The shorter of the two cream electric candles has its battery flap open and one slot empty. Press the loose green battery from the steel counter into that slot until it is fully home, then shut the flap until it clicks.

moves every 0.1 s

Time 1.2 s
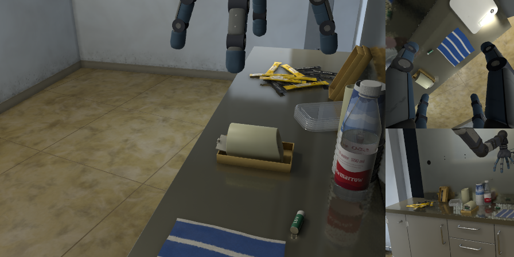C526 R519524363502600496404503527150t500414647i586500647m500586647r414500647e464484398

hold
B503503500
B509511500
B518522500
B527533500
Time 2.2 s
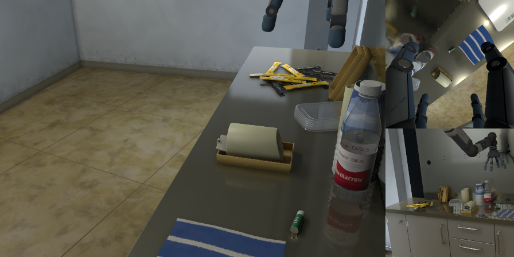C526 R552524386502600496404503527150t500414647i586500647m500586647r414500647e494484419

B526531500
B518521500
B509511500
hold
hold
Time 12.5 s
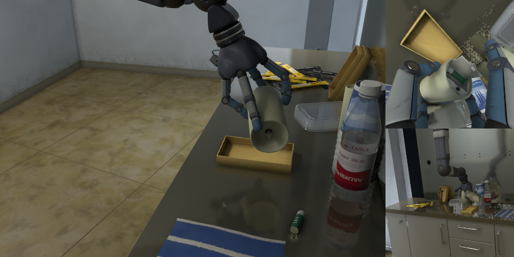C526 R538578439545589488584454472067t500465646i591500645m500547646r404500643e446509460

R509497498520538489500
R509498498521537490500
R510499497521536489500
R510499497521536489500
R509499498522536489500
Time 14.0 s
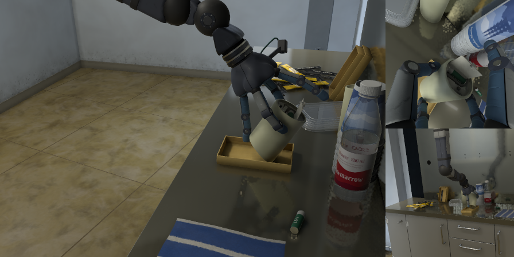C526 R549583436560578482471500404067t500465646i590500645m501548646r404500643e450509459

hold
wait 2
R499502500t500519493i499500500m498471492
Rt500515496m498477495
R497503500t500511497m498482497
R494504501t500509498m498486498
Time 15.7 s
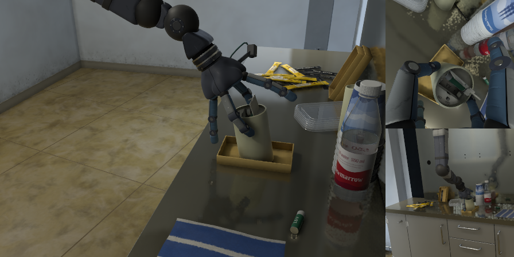C526 R533587441559578482471500404069t500464646i596500642m499549647r397500638e436508461

R493505503
R495504503i502500499r502500501
R496503501i502500499m499493499
Rt500503499
hold
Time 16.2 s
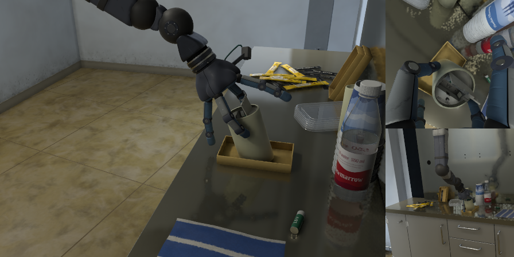C526 R531588442560578482471500404069t500464646i600500640m501549647r400500640e435507460

hold
Rt500503499m498495499r499500500
Rt500501500m499498500
Rt500500501m500501500r501500500
Rt500499500r501500500
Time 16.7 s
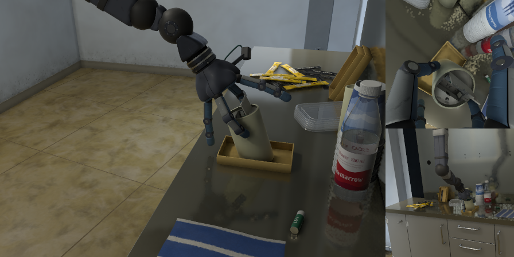C526 R530588442560578482471500404070t500463647i600500640m502549646r400500640e435507460

Rm500501500
Rt500499499m500501500
Rt500498500m500502500
Rt500493500i503500498m499506500r497500498
Rt500486500i509500494m499509500r491500494
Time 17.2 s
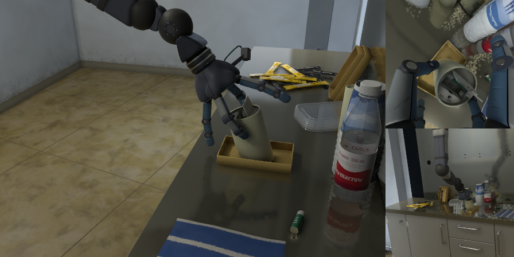C526 R530589442559578482471500404077t500460646i600500640m502553647r400500640e435507461

Rt500483500i511500492m499511500r490500493
Rt500487500i510500492m499508500r491500494
Ri507500494m499504500r493500495
Rm499500500r495500496
Rt500499500i503500498m500498500
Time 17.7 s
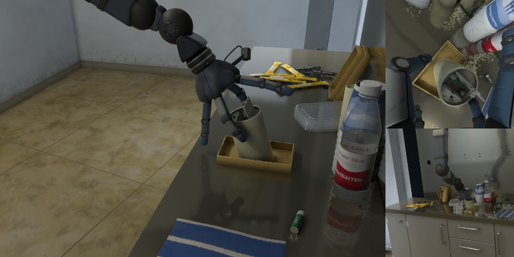C526 R530589442559578482471500404104t500443646i613500630m500563647r387500630e435507461

hold
R500498501m500497500r498500498
R500497501m500497500
R497492501m500497500
R495485501r497500497
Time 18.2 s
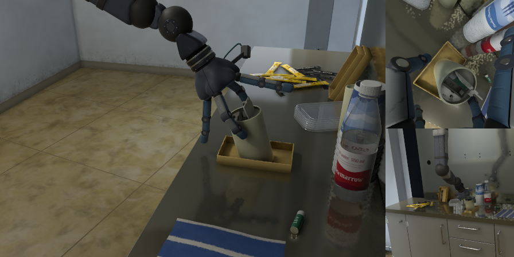C526 R530587442559578482471500404101t500442647i615500629m500559647r388500631e433507460

R493480502
R493476502
R494474501499499502500
R496473500498497503500
R499473499497494504500
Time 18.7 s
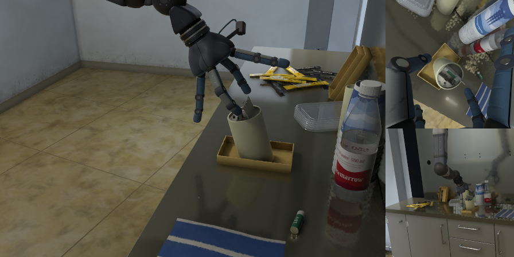C526 R526573443558580483474498404100t500442647i615500629m500558647r388500631e426505460

R502474497496491506500
R504480497496492506500
R503487498497495504500
R501494499498497502500
R501498500
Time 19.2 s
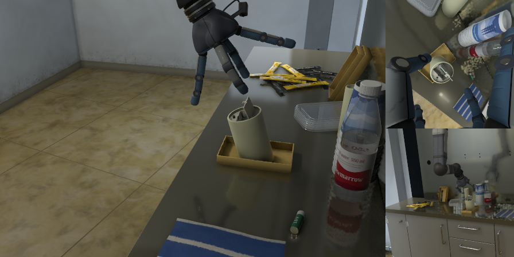C526 R527564442553583484486490401100t500442647i615500629m500558647r388500631e428506461

hold
hold
R500500500
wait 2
Rt500499500i499500500m500501500
Rt500493502i494500505m500506502r503500503
Rt500487502i485500511m500516502r513500509
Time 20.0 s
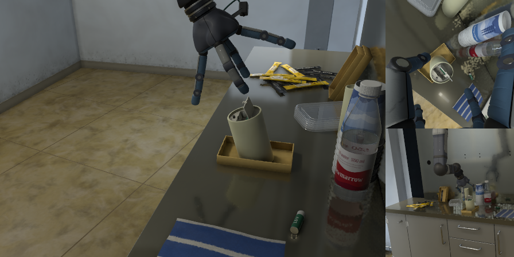C526 R527564442553583484486490402108t500438648i611500632m500562648r389500633e428506461

Rt500478500i477500514m500523500r522500513
Rt500481499i477500512m500521498r522500512
Ri485500507m500513498r515500507
Rt500492499i493500503
hold
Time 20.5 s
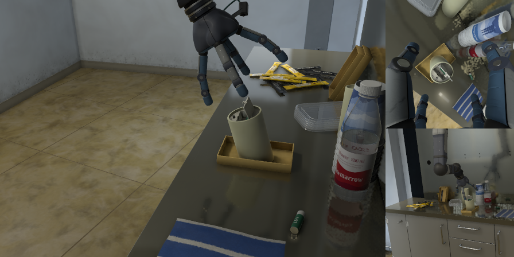C526 R527564442553583484486490402150t500414647i587500646m500586647r413500646e428506461

Rt500499500
R500500498501501500500t500507500i496500501m500497500r504500501
R502500493502505500500t500510500i493500500m500493500r507500500
R505500485503510500500t500511499i490500500m500491500r510500500
R508499477506515500500t500509500i489500500m500490500r510500500
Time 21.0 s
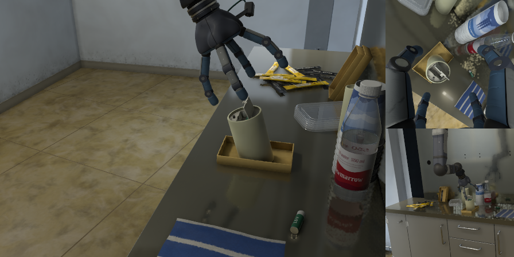C526 R529564437551584482475494403137t500425647i577500647m500578647r423500647e431506462

R509500470508519500500t500507500i490500500m500490500r510500500
R511501467508521500500t500505500i489500500m500489500r510500500
R511501466508520500500t500504500i489500500m500489500r511500500
R511503466509519500500t500505500i489500500m500489500r511500500
R511504465509519501500t500506500i489500500m500489500r511500500
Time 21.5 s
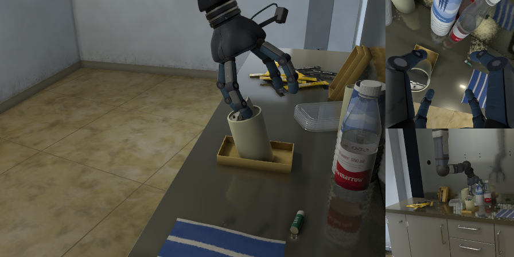C526 R534565419543587478441510420112t500433647i561500647m500562647r438500647e445509463

R511505466508518502500t500508500i488500500m500489500r511500500
R511505466508517503500t500508500i488500500m500489500r512500500
R511506466509517504500t500508500i488500500m500489500r512500500
R512505465509516505500t500508500i488500500m500488500r512500500
R512505466509515506500t500508500i488500500m500488500r512500500
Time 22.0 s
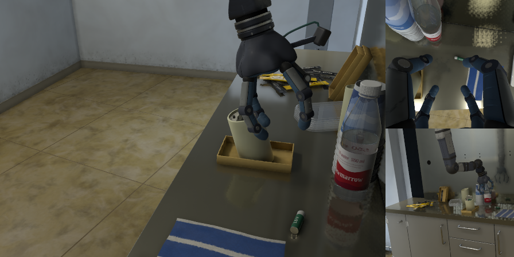C526 R540568400530594481418516445083t500446647i544500647m500545647r455500647e464508451

R512505466510514507500t500509500i495500500m500489500r507500500
R511504467510514509500t500510500i495500500m500494500r505500500
R509502470510512510500t500511500i497500500m500496500r504500500
R508500477510509510500t500511500i497500500
R505499483509506509500t500504499i492500498m500492498r508500498
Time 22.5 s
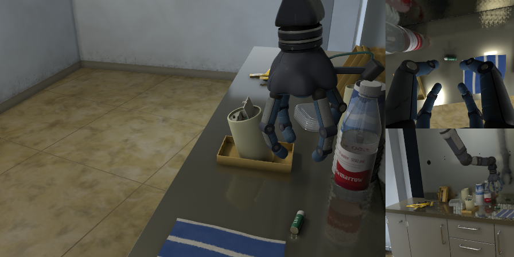C526 R545570384511599495406508467059t500462647i537500647m500536647r463500647e485498430

R504500491507504507500t500501500i499500500m500499500r501500500
R501500496504502504500t500502500m500501500
hold
hold
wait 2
R500501500
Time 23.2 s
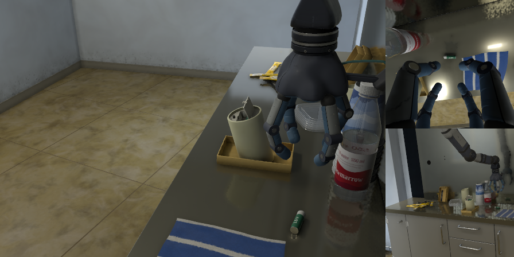C526 R546570383506600500405505470056t500464647i536500647m500536647r464500647e492492423

R500506500e501506500
R501514500e501514500
R500521500e501519500
R500525499e502519500
R500525500e502519500
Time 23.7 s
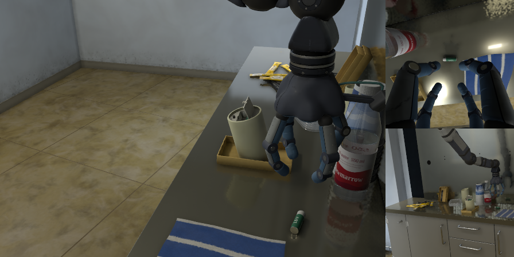C526 R546579383506600500405505470056t500464647i536500647m500536647r464500647e492499423

R500521500e501520500
R500518500e500521501
R500518500e499521500
R500520500e500520500
R500520500e500520500
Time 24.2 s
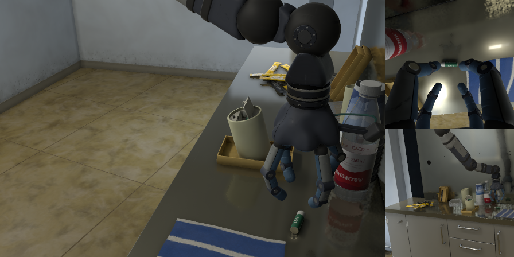C526 R546590383506600500405505470056t500464647i536500647m500536647r464500647e492510423

R500517500e499521500
R500510500e498518500
hold
hold
hold
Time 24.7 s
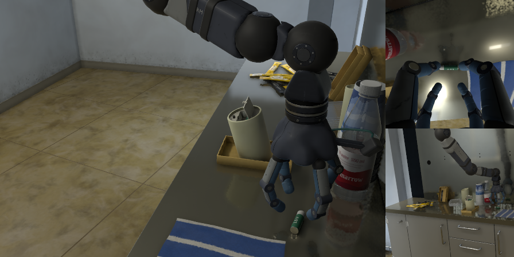C526 R546595383506600500405505470056t500464647i536500647m500536647r464500647e492517423

hold
R500501500
R500503500t500504500i497500500m500497500r504500500
R501508501t500505500i495500500m500495500r505500500
R501513501t500505500i495500500m500495500r505500500
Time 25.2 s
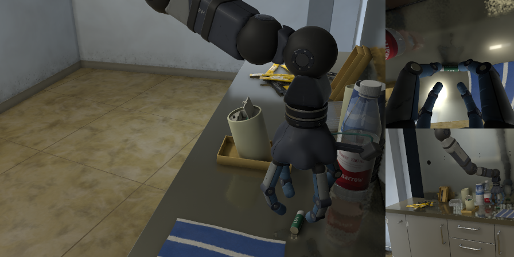C526 R546597383506600500405505470049t500468647i533500647m500533647r468500647e492516423

R501518500t500505500i495500500m500495500r505500500
R500519500t500505500i495500500m500495500r505500500
R501516500t500502500i498500500m500498500r502500500
R500512500t500504498i494500498m500494498r506500498
R500507500t500501500i499500500m500499500r502500500
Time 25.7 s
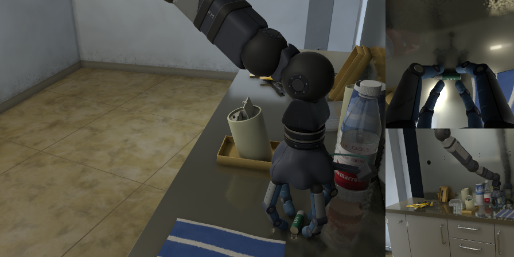C526 R546606383505600500405505470037t500474646i526500646m500527646r474500646e497512421

R499504501t500501499i498500499m500498499r502500499
Rt500504499i495500498m500495499r505500498
R500502501t500507497i489500496m500490497r510500496
Rt500507497i489500496m500490496r511500496
Rt500496502i504500502m500504502r495500502
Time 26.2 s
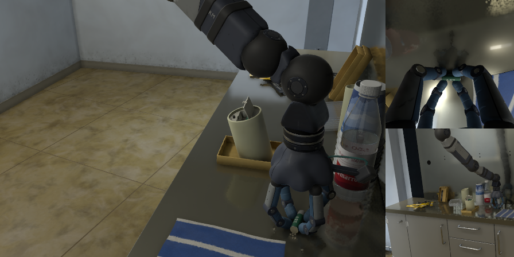C526 R546606383505600500405505470023t500480644i518500643m499519643r482500643e497511420

Ri508500504m500508504r491500504
Rt500497502i503500502m501503502r497500502
R499501500t500504499i494500498m501496499r506500499
Rt500509497i487500495m501490496r512500496
hold
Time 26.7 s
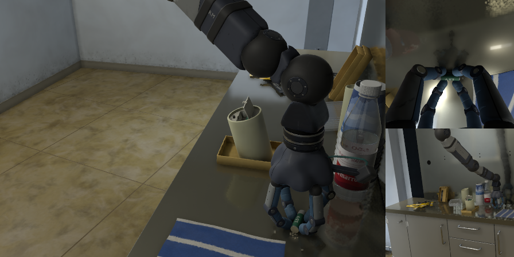C526 R546606383506600500405505470022t500480645i518499644m500518644r483501644e497511420

Rt500506498i492501497m500492497r508500497
Rr506499498
Rm502494498r506498498
hold
hold
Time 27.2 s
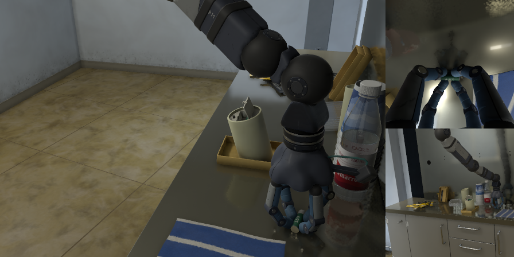C526 R546606383506600500405505470019t500481645i517499644m499516643r484501644e497511420

R500499500i494503497m503495498r505497497
R500495500e500495501
R500488500e500487500
R501480500r505496498e499483501
R500476500m503495498e496484503
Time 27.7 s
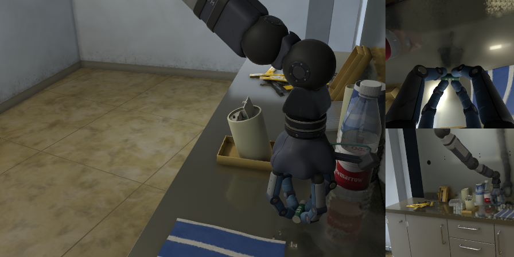C526 R546599383506600500405505470019t500481645i517499644m499516644r484501644e497507421

R500476500i494504498e497484503
R500479500e499482501
R500481500e500481500
R500482500i494504497m504495497e500481500
R500482500e500481500
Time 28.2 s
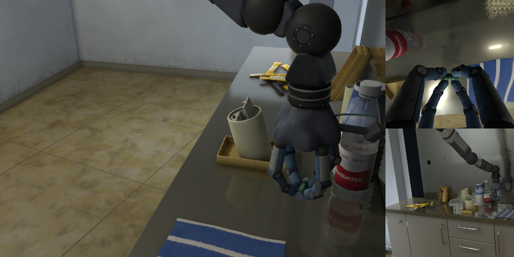C526 R546588383506600500405505470019t500481645i516499644m499516644r484501644e496497421

R500481501r505496497e500481501
R500481500m504495498e500480500
R500481500e500480500
R500481500m505495498r505495498e500481500
R499482500e500481500
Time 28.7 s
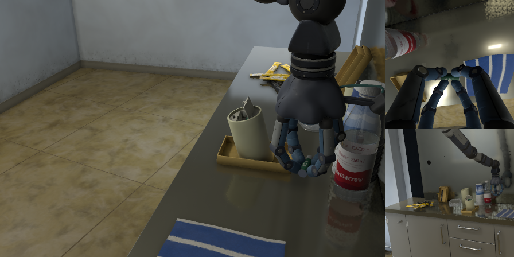C526 R546577383506600500405505470019t500481645i516499644m499516644r484501644e496487421

R500484500e501479499
R500487500i494505497e505475497
Re504483497
hold
hold
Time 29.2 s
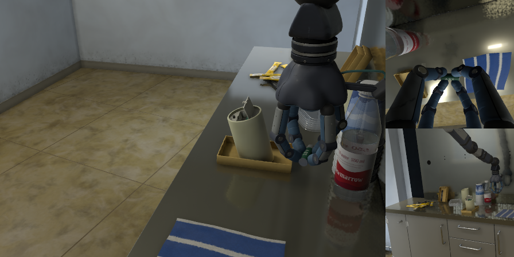C526 R546573383506600500405505470019t500481645i516499644m499516644r484501644e498478420

hold
hold
R497499506499494499500
R494498514498487497500
R488499526498477495500
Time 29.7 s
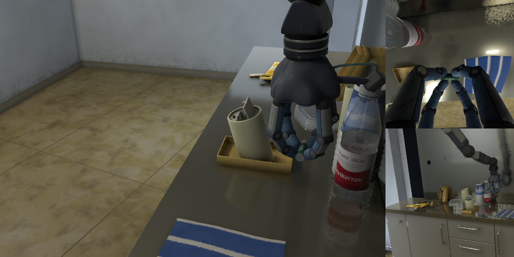C526 R544573387509600499410508457019t500481645i516499644m499516644r484501644e492484425

R485497532496468494500
R483497533494464493500
R486497529492462493500m506495497r505494497
R488498522490460493500
R490498519490460493500
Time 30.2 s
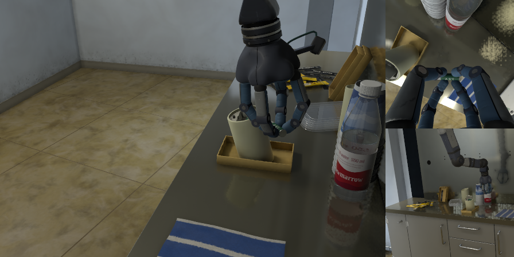C526 R537571403523597496462505408019t500481645i517499644m500516643r485500644e472498442

R490498517490461493500
R491497517489462492500
R490498517489462492500i493506496m506495498
R491498516488462493500
R491498516485462493500
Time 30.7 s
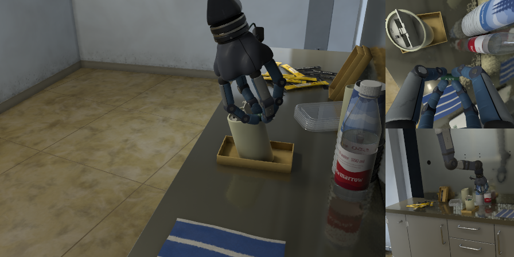C526 R532569412539592497533483407019t500481645i517499644m500516644r485500644e460501451

R491498517483463493500
R490497517482464493500
R491497516481465493500
R490498517481465493500
R490498517481465492500
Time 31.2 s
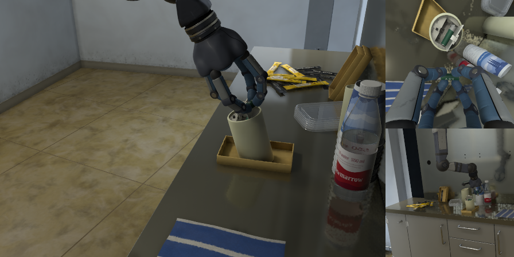C526 R527568421553584498577450459019t500481645i517499644m500516644r485500644e450501463

R490500521480465492500
R489504527479465492500
R488510534478467492500
R488513538478470492500r504494498
R490512533482478494500
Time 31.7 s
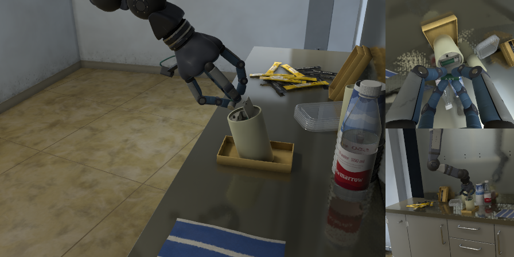C526 R521572439566575502572437530019t500481645i517499644m500516644r484500644e444499478

R493508521488486496500
R496504510494492498500
R499501504
hold
hold
hold
